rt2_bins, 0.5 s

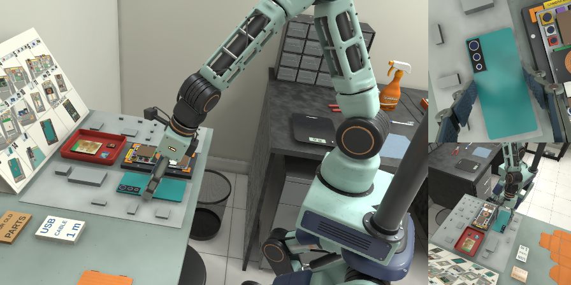R 455 262 847, 33 12 -94, 35 -94 0, 77. Base. Camera 52 847 1444, 33 -77 -55, -88 -46 11

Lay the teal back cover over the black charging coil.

0 128 128 134 128 128 128 134 128 128 128
